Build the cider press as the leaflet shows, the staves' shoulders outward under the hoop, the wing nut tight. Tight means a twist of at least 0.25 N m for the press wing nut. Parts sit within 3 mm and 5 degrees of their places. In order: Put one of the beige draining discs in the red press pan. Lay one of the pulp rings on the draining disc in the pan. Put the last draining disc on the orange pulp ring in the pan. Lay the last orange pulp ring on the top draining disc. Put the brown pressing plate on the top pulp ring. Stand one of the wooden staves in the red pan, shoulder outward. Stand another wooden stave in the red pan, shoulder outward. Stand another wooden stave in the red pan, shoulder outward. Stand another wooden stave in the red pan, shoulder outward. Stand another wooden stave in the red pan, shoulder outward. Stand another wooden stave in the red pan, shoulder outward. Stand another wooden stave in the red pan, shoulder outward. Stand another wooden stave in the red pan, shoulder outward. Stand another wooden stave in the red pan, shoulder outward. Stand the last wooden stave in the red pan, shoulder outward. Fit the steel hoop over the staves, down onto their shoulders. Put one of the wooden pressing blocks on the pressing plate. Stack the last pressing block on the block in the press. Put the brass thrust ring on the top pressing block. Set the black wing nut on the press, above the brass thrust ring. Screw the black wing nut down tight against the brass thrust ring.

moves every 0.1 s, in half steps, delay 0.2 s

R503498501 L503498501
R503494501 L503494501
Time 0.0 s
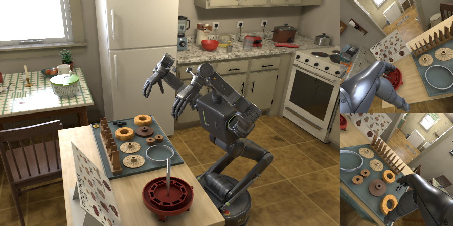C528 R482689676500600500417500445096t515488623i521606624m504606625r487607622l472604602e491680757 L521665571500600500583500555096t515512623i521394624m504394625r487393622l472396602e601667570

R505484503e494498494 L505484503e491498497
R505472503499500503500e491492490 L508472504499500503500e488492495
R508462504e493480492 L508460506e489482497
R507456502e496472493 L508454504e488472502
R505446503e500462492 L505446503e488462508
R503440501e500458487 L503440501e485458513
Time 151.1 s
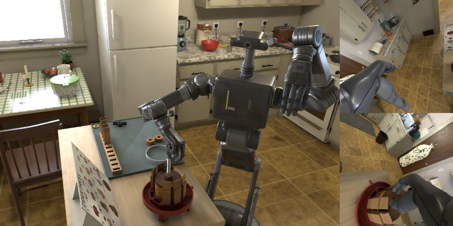C528 R505696526488597478583497445022t515528625i523565625m506565625r490541566l479539559e475682615 L597603467500600500541500591096t515512623i521394624m504394625r487393622l472396602e651615512

R421498598502518499500
R417498597502518499500
R416498595500516500500
R420498594501516502500
R427498588501514502500e522326611
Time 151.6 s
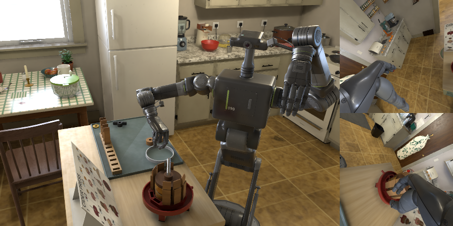C528 R486696550485597480574498433022t515528625i523565625m506565625r490541566l479539559e472669648 L597603467500600500541500591096t515512623i521394624m504394625r487393622l472396602e651615512

R424496586503516501500e537322585
R417496590501518502500e547362569
R414496595501520502500
R416498595501518502500
R414500595501518502500
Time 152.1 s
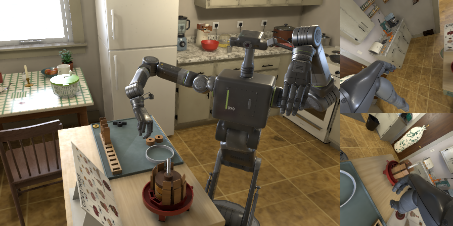C528 R466696572481597483564499423022t515528625i523565625m506565625r490541566l479539559e480634669 L597603467500600500541500591096t515512623i521394624m504394625r487393622l472396602e651615512

R416504593502518499500
R412508588503518501500
R410516582503516501500
R407524577501518502500
R407532571501518502500
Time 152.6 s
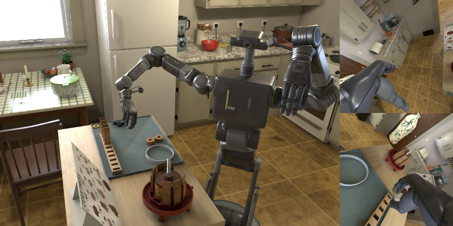C528 R445698595478597486552499414022t515528625i523565625m506565625r490541566l479539559e487630677 L597603467500600500541500591096t515512623i521394624m504394625r487393622l472396602e651615512

R404540563503518501500
R403546559503518501500
R415544549503516501500
R431534540501512502500
R459518523501506502500
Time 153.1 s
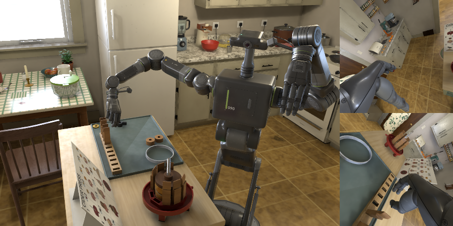C528 R422708611476597490539500408022t515528625i523565625m506565625r490541566l479539559e483638675 L597603467500600500541500591096t515512623i521394624m504394625r487393622l472396602e651615512

R484506509
hold
hold
hold
hold
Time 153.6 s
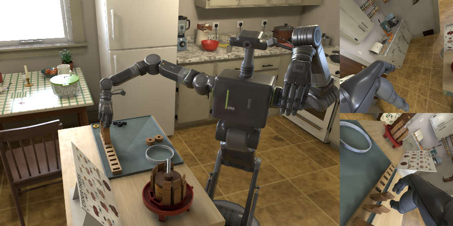C528 R416711614475596491536500407022t515528625i523565625m506565625r490541566l479539559e481640673 L597603467500600500541500591096t515512623i521394624m504394625r487393622l472396602e651615512

hold
R504496499
hold
hold
hold
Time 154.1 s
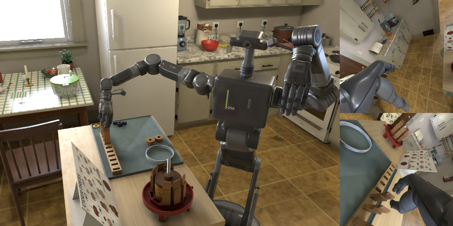C528 R417710614475596491536500407022t515528625i523565625m506565625r490541566l479539559e482640673 L597603467500600500541500591096t515512623i521394624m504394625r487393622l472396602e651615512

R505514496500502500500t500503500i501499500m500498500
R507532496t500506500i501495500m500495500
R505540496t500506500i500495500m500495500
R504534499t500506500i500495500m500495500
R502520499t500505500i500495500m500495500
Rt500505500i500495500m500495500
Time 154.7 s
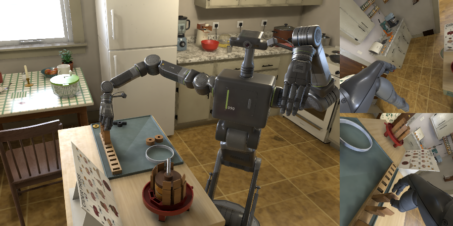C528 R417717613475597491535500406011t515534625i524560625m506560625r490541566l479539559e481642672 L597603467500600500541500591096t515512623i521394624m504394625r487393622l472396602e651615512

Rt500506500i500495500m500495500
Rt500502500i500497500m500499500
Rt501510496i499496498m500496497r500500499
Rt502518493i498493497m500493496r500500497l500500498
Rt502523490i497490496m499490495
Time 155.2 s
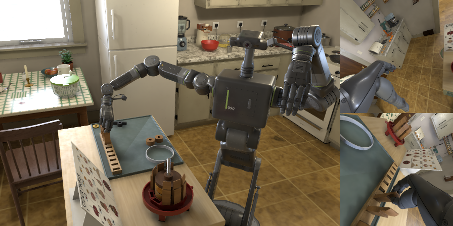C528 R417718613475596491535500406005t515536626i524556626m506557626r490541566l479539559e480642672 L597603467500600500541500591096t515512623i521394624m504394625r487393622l472396602e651615512

Rm499490495r500500497l501500497
Ri498489496m499489495r500500497
Rl501501498
Rr500500497l500500498e502514506
Re503522510
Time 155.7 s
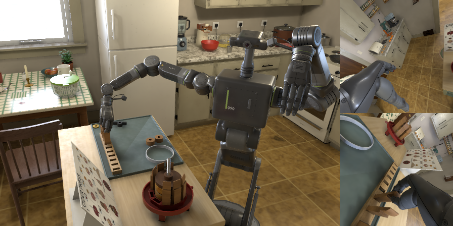C528 R417718613475597491535500406002t515539624i524556626m506556625r490540562l479539556e480642672 L597603467500600500541500591096t515512623i521394624m504394625r487393622l472396602e651615512

Rr500500497l500500498e503524510
Re502520508
Rr500501497l500501498e502522508
Re502524508
hold
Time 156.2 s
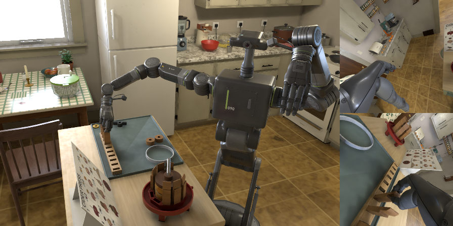C528 R417718614475596491535500406002t515538624i524556626m506556625r490540559l479540553e481647674 L597603467500600500541500591096t515512623i521394624m504394625r487393622l472396602e651615512

Rr500501499l500501499e502522506
Re499524504
R502496499e502526506
Rr499501499l500501499e501522504 Le500498500
Re504524501
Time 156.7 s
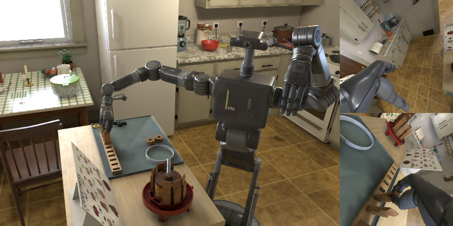C528 R417718613476597491536500407002t515538624i524556626m506556625r490542557l478541551e482653675 L597603467500600500541500591096t515512623i521394624m504394625r487393622l472396602e651615512

Re503526503 Le500498500
Re503526501
Re505526503
R502496499e502526499
R502480499e505520503
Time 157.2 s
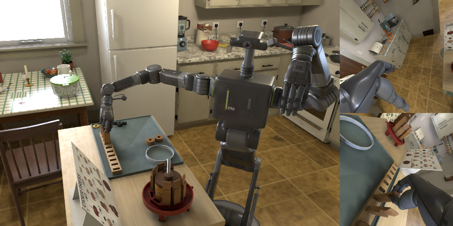C528 R417718613475597491535500406002t515538624i524556626m506556625r490542556l478542551e483659676 L597603467500600500541500591096t515512623i521394624m504394625r487393622l472396602e651615512

R502458499
R503440501
R506434498
R528444481500508500500
R560462456498516501500
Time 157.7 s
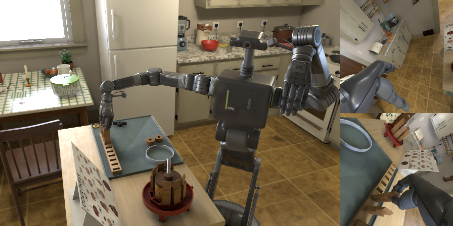C528 R417711613475596491535500406002t515539624i524556626m506556625r490542556l478542551e484661677 L597603467500600500541500591096t515512623i521394624m504394625r487393622l472396602e651615512

R589476435498524501500
R600482425498526501500e526508532
R604482422496528501500
R604482422496528499500
R606484423496530499500
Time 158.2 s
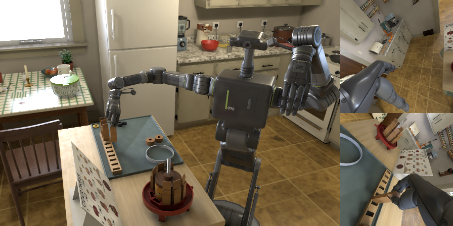C528 R436703599473596494518499402002t515539624i524556626m506556625r490542556l478542551e489662684 L597603467500600500541500591096t515512623i521394624m504394625r487393622l472396602e651615512

R606482421496530499500e491488490
R606482421496528501500e480492477
R604482422498528501500t503521492i497489495r500501500e464488459
R604482422498528501500e456482438
R604486424497530499500
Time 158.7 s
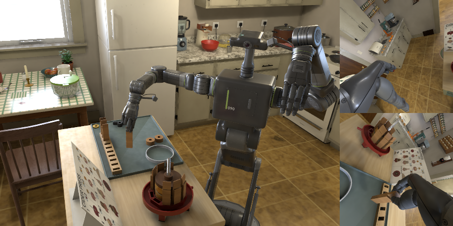C528 R460699580471596499494497400002t515539624i524556626m506556625r490543556l478542551e486658681 L597603467500600500541500591096t515512623i521394624m504394625r487393622l472396602e651615512

R604478422496530501500
R604484424496530501500
R604482422496530501500
R604482422496530501500
R604482424498528501500e478456306
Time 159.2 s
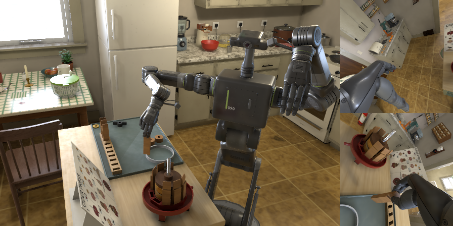C528 R485695561471596504471495405002t515538624i523556625m506556625r490543556l478542551e472652654 L597603467500600500541500591096t515512623i521394624m504394625r487393622l472396602e651615512

R604484424498528501500e503448298
R604482424499530503500e525444298
R606482423499530503500
R606482423499528503500e569462317
R606488421498528501500e592450336
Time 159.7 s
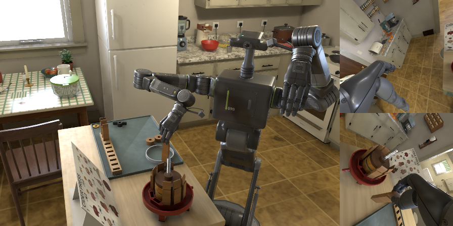C528 R506692544471595509451493413002t515538624i523556625m506556625r490543556l478542551e473641607 L597603467500600500541500591096t515512623i521394624m504394625r487393622l472396602e651615512

R586498425494524508500e602438364
R558514430491520519500e602438391
R526526442487512527500e590458418
R506534450486506529500e579474436
R496526468488502523500e552488459
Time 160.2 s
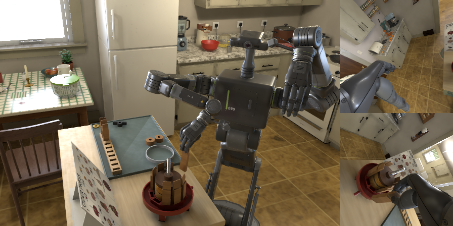C528 R525693524462592511435482426002t515538624i523556625m506556625r490543556l478542551e495628575 L598603467500600500541500591096t515512623i521394624m504394625r487393622l472396602e651615512

R496514487
hold
R499500504500498500500
hold
R499498503501498502500
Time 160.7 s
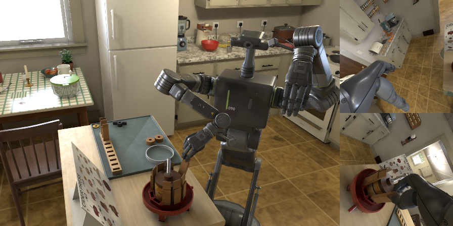C528 R524697520453588507436472428002t515538624i523556625m506556625r490543556l478542551e501627570 L597603467500600500541500591096t515512623i521394624m504394625r487393622l472396602e651615512

R499500504497496505500
R497504505499496509500
R494510502498496507500
R491514499
R492516496
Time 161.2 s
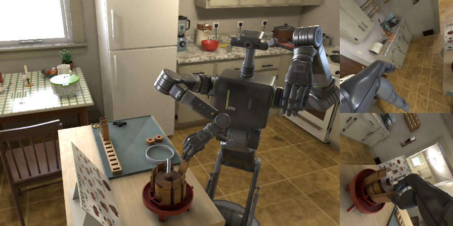C528 R524698520450586506439469427002t515538624i523556625m506556625r490543556l478542551e502627569 L598603467500600500541500591096t515512623i521394624m504394625r487393622l472396602e651615512

R495516497
R497512499
R501510502
R501508502
R503506503
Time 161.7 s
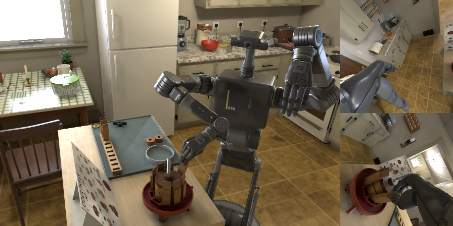C528 R523702519449586505440469426002t515538624i523556625m506556625r490543556l478542551e501630568 L597603467500600500541500591096t515512623i521394624m504394625r487393622l472396602e651615512

R507502502
R511500503
R514500504
R509500503501500496500
R491498499506500486500
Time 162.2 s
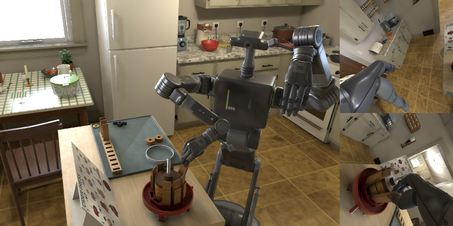C528 R524703519449586505440469426002t515538624i523556625m506556625r490543556l478542551e503631567 L597603467500600500541500591096t515512623i521394624m504394625r487393622l472396602e651615512

R472494492509498476500
R460494487512498471500t502521492i499490496e448492548
R460498487511496469500e450496549
R464502490510498472500
R470506492507498477500
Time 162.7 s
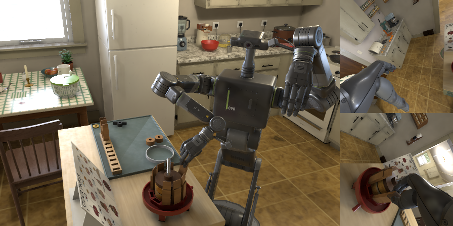C528 R520703517463592510437483424002t515538624i524556625m506556625r490543556l478542551e494630575 L597603467500600500541500591096t515512623i521394624m504394625r487393622l472396602e651615512

R480510496504500486500
R489514497502500493500
R494514500
R498510501
hold
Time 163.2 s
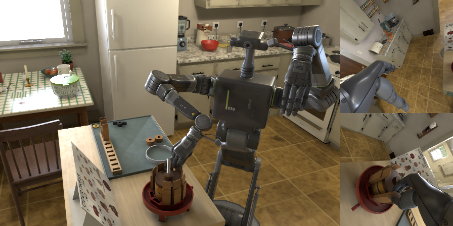C528 R515706516476596515436496423002t515538625i525556625m506556625r490543556l478542551e489633580 L597603467500600500541500591096t515512623i521394624m504394625r487393622l472396602e651615512

R501500502
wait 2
R501502502t501514495i498494498m499493497
Rt500503499i500499499m500498499
R501502502t500499500i500501500m500501500
Rt500499500i500501500m500501500
Rt500498500i500502500m500502500
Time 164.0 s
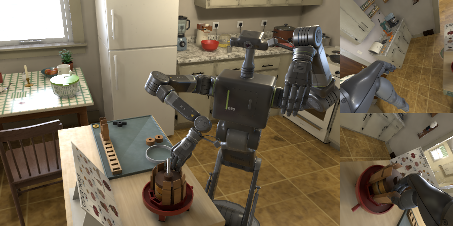C528 R515707515476596514436496423004t515537625i525556625m506556626r490543556l478542551e489633579 L597603467500600500541500591096t515512623i521394624m504394625r487393622l472396602e651615512

Ri500503500m500503500
Rt501493500i500507500m500507500r500499502l500499501
R501492502t501493500i500507500m500507500r500497504l501497503
R501464502t500494500i499505500r500499505l500499504
R501432502r500499503l501498504
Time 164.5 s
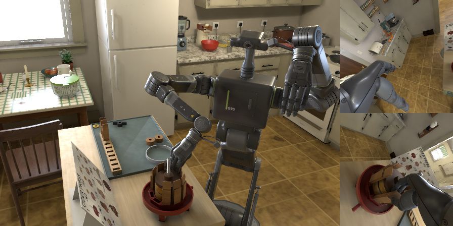C528 R515707515476596514436496423014t515532625i525562625m506562626r490543557l478542551e489633579 L597603467500600500541500591096t515512623i521394624m504394625r487393622l472396602e651615512

R499400503r500499506l501499506e501450523
R494386508e499442532
R477392528e486448550
R456414553r500500502e466466573
R434450577e448490596
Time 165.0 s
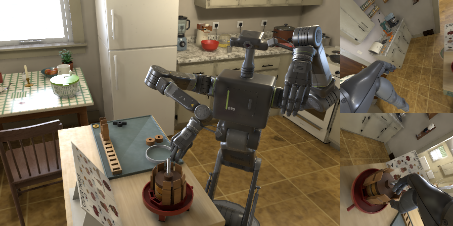C528 R514686517476596514436495423022t515528625i524565625m506565626r490540565l479539559e488623586 L598603467500600500541500591096t515512623i521394624m504394625r487393622l472396602e651615512

R421478589e441508608
R414496595502500499500e442524616
R416498595e449532620
R418498594502500499500e457542626
R420498594e467548630
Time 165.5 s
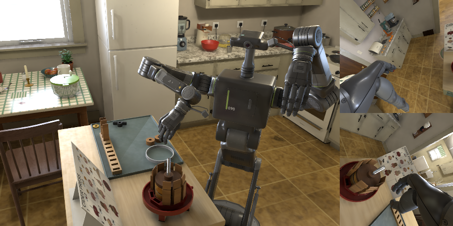C528 R498680535477596514436496423022t515528625i524565625m506565626r490540566l479539559e475625613 L597603467500600500541500591096t515512623i521394624m504394625r487393622l472396602e651615512

R420498594
R420498594
R418498594502500499500
R418498594
R419498596
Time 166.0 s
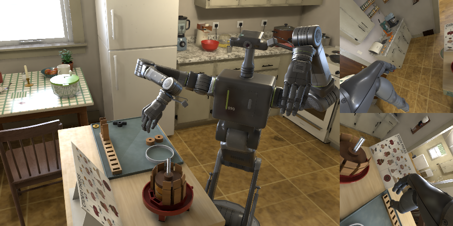C528 R478680558477596514436497423022t515528625i524565625m506565626r490540566l479539559e471640645 L597603467500600500541500591096t515512623i521394624m504394625r487393622l472396602e651615512

R421496596
R420496594
R420496594e541584571
R419498592502500499500
R419500592
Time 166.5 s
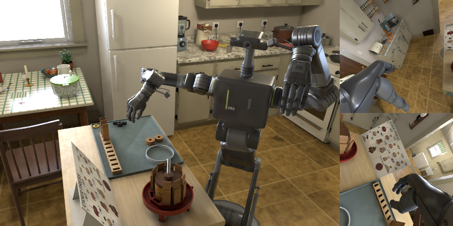C528 R456680584478596515436497423022t515528625i524565625m506565626r490540566l479539559e478661669 L597603467500600500541500591096t515512623i521394624m504394625r487393622l472396602e651615512

R419504592
R421506591e536548535
R431512580503508501500e529540527
R445514565500518500500
R460512546500530500500
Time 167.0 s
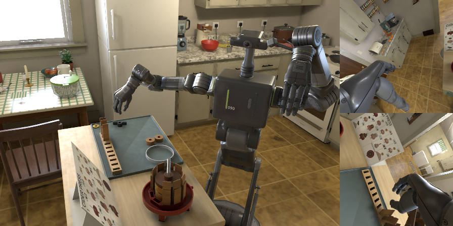C528 R439681604479597515436498423022t515528625i524565625m506565626r490540566l479539559e488675678 L597603467500600500541500591096t515512623i521394624m504394625r487393622l472396602e651615512

R471512530500538500500
R477510522503542501500
R479512521503542501500
R480514523501542502500e494494494
R480514523500544500500e491494490
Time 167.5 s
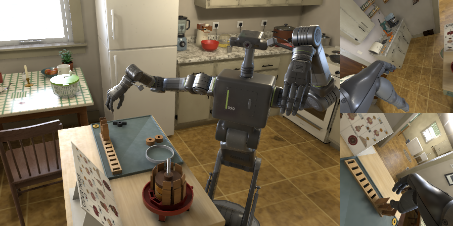C528 R430685614484597521418499443022t515528625i524565625m506565626r490540566l479539559e488674680 L597603467500600500541500591096t515512623i521394624m504394625r487393622l472396602e651615512

R479514521500544500500e491494492
R479514521500542500500
R479516521501542502500
R480518523500544500500
R479518521500542500500
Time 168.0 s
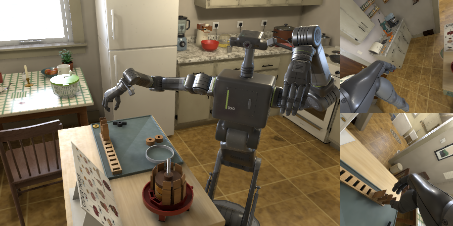C528 R425689620493597525403499476022t515528625i524565625m506565626r490540566l479539559e486672678 L597603467500600500541500591096t515512623i521394624m504394625r487393622l472396602e651615512

R480518523500542500500
R482520522502542499500
R482520522500542500500e486490483
R479520521500542500500e486490481
R479518521501542502500
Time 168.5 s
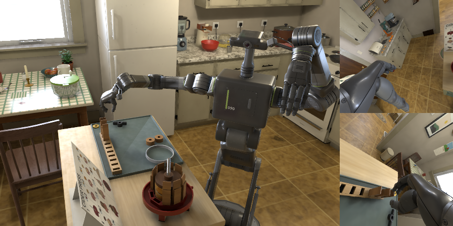C528 R420695626503597526401499515022t515528625i524565625m506565626r490540566l479539559e483668675 L597603467500600500541500591096t515512623i521394624m504394625r487393622l472396602e651615512

R480518523503544501500
R480520523500544500500e484468482
R482520522500542500500e483466480
R482518522500542500500e485468479
R480518523500542500500e484472474
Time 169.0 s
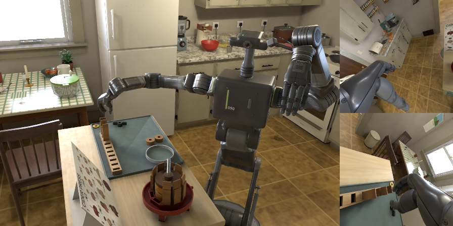C528 R415700631512597523412499547022t515528625i524565625m506565626r490540566l479539559e479663670 L597603467500600500541500591096t515512623i521394624m504394625r487393622l472396602e651615512

R480518523500542500500
R480520523500542500500
R482518524501542502500
R482520524501542502500
R484518522500540500500
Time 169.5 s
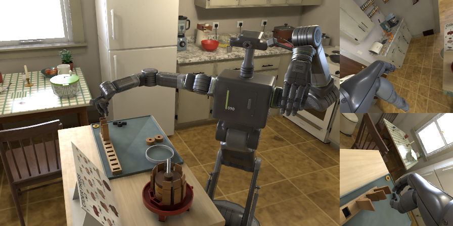C528 R410705637520596518434500575022t515528625i524565625m506565626r490540566l479539559e475656663 L597603467500600500541500591096t515512623i521394624m504394625r487393622l472396602e651615512

R490510516500528500500
R496502508
hold
hold
hold
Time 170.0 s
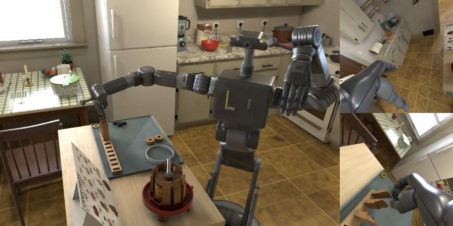C528 R407708640523596513452499588022t515528625i524565625m506565626r490540566l479539559e473653657 L597603467500600500541500591096t515512623i521394624m504394625r487393622l472396602e651615512

hold
R494506508500516500500
R488512516498530501500
R490510514501526502500
hold
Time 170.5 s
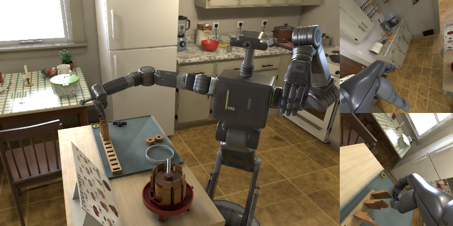C528 R406710642524597511460499592022t515528625i524565625m506565626r490540566l479539559e472652654 L597603467500600500541500591096t515512623i521394624m504394625r487393622l472396602e651615512

R503498501500502500500
hold
hold
hold
hold
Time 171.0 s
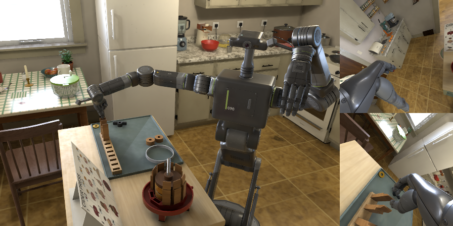C528 R405711643524597510466499594022t515528625i524565625m506565626r490540566l479539559e471651652 L597603467500600500541500591096t515512623i521394624m504394625r487393622l472396602e651615512

R504514501498498501500t500504500i500498500m500497500
R509532501t500506500i500496500m500494500
R509540503t500506500i500496500
R505534503t500506499i500496500m500494499
R503520501t500506499i500496500m500494499
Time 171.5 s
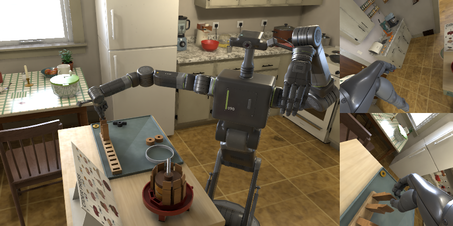C528 R406717643524597509465500594012t515534625i524561625m506560626r490540566l479539559e471652653 L597603467500600500541500591096t515512623i521394624m504394625r487393622l472396602e651615512

Rt500505500i500496500m500495500
Rt500499500i500495500m500498500
Ri500495500m500501500
Ri500495500
Rt501506498i500499499m500497499
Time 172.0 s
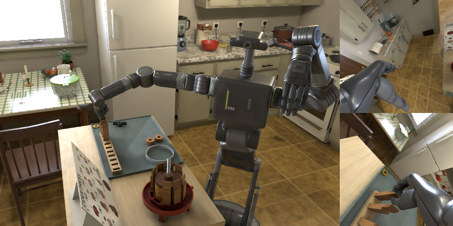C528 R406719643524597509465500594006t515535625i524556626m506556626r490540566l479539559e471652652 L597603467500600500541500591096t515512623i521394624m504394625r487393622l472396602e651615512

Rt501515496i499496498m500493498r500501498l500501499
Rt502522492i498493496m499490495r500500497l501500497
Rt502522492i498490496m499490495
Rr500500497l501500497
Rt502520492r500500497
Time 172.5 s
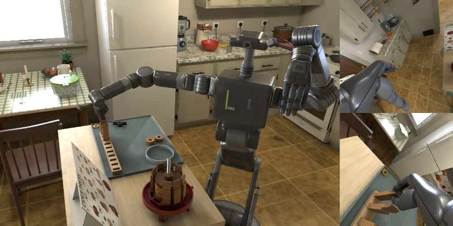C528 R406719643524597509465500594003t515538624i524556625m506555625r490540563l479539557e471653652 L597603467500600500541500591096t515512623i521394624m504394625r487393622l472396602e651615512

R504496501i497490496l500500498
Rr500500497l500500498
hold
Rr500501497l500501498
hold
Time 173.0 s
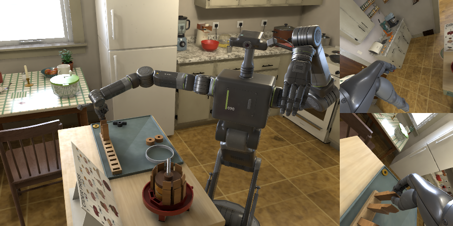C528 R406719643524597509465500594002t515538624i523556625m506555625r490540559l479539554e471653652 L597603467500600500541500591096t515512623i521394624m504394625r487393622l472396602e651615512

hold
R503474501m499490495r500501498l500501499
R503452501
R502436499
R499438496r499501499l500501499
R475452474498492501500
